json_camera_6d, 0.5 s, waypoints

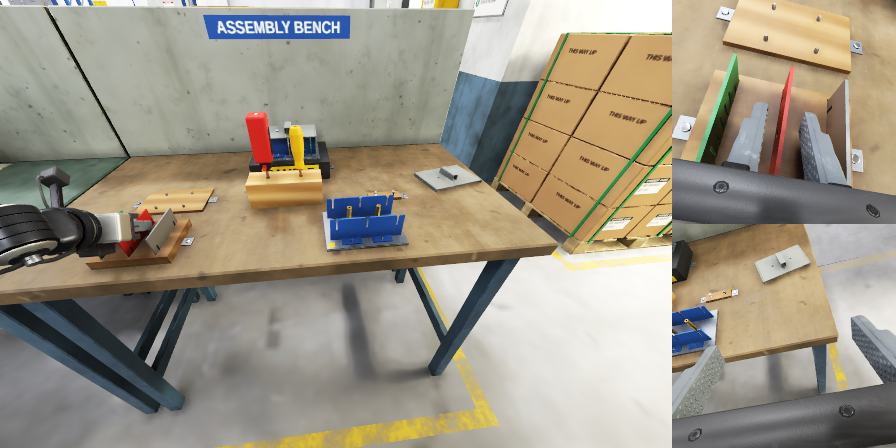R 414 -83 228, -10 -10 99, 99 -8 10, 110. L -415 5 506, -10 -4 99, 99 -7 9, 29. Base. Camera 372, 0 -78 -63
{"right": {"position": [0.414, -0.083, 0.228], "rotation": [-0.066, -0.992, -0.106, 0.992, -0.077, 0.097], "gripper": 0.110}, "left": {"position": [-0.415, 0.005, 0.506], "rotation": [-0.066, -0.997, -0.044, 0.993, -0.070, 0.094], "gripper": 0.029}, "base": [0.000, 0.000, 0.000]}

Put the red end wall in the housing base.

{"right": {"position": [0.414, -0.082, 0.228], "rotation": [-0.066, -0.992, -0.106, 0.992, -0.077, 0.097], "gripper": 0.110}, "left": {"position": [-0.415, 0.005, 0.505], "rotation": [-0.066, -0.997, -0.043, 0.993, -0.070, 0.095], "gripper": 0.000}, "base": [0.000, 0.000, 0.000]}
